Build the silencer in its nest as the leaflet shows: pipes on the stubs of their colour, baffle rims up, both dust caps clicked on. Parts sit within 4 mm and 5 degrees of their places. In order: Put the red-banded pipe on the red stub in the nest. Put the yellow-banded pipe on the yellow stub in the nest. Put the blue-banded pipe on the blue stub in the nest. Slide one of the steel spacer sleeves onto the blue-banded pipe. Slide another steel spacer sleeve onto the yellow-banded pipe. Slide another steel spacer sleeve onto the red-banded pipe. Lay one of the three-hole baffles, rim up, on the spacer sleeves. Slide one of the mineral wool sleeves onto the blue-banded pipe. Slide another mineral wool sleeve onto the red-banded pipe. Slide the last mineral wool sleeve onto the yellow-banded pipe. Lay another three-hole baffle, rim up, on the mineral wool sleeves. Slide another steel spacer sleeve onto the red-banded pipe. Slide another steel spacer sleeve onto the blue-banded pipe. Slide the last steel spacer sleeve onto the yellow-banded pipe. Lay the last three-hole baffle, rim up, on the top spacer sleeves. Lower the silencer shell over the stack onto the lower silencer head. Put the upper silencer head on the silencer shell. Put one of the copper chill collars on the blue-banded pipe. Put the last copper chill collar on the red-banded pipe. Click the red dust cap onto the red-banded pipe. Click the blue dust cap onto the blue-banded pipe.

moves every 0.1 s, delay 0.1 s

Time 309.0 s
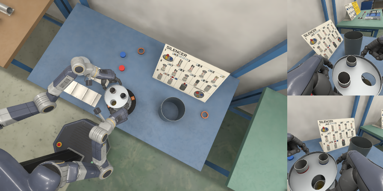C580 R466752280484585550595499532052t515501624i515592625m506544574r490540566l478539560e442766193 L456752309516589457406501467051t511498624i512407625m507455564r490457557l478459551e365739283

R497517503i502488502e481508494 L500517494t507485500i504516501
R496513503e486505496 L500512494t506488500i503514501r500500499
R496506502e493503499 L500505493t506492501i503510501
Rt506512500i502492501e499501501 L500502493t505495501i503507501
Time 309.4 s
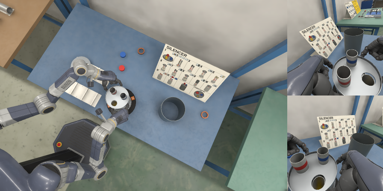C580 R466759280484585550595499532051t515502625i515592626m506544574r490540566l478539560e433770190 L456758309516589457406501467050t512497624i512408625m507455563r490457557l478459551e364742281

Rt502508501i501494501m500500499r500500499l501500499 L500500494500501500500t505497501i503505501m500500501
Rt501512501i501490501m500500497r500500497l501500497 Lt505498501i503504501m500500502r500500501l501500501
Rt502515500i501485500 Lt505495500i503506501m500500503r500501502l501501502
R496500503t504515500m500500497r500500497l501500497 L499500495t505491500i504510501m500500501
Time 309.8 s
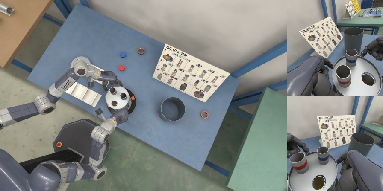C580 R466760280484585550595499532051t512502625i514593626m506544572r490540564l479539558e432771190 L456759308516589457406501467052t512498625i512407625m507455564r490457557l478459552e364742281

R496501503i502486501m500500497r500500497l501500497 L499502495498501499500t505485500i504516501r499500500l501500500
R496504502t506513501i502489501m500500497 L499505495t504488501i503513501m500500498r500499498l500499499
R496506502500499499500t507509501i503493501m500500497r500500497l500500498 L500507495t504493501i503509501
Rt507507501i502495501m500500497r500501497l500500498 Lt504496501i503506501
